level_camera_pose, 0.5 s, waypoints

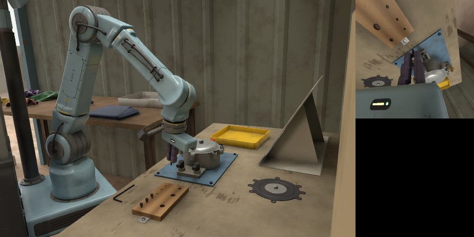R -33 310 781, -13 98 15, -65 -20 73, 6. Base. Camera 405, -1 24 97, 100 4 0
R492577445487598515435480573006 B500500500

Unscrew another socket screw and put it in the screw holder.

R482589429488597523455475586000
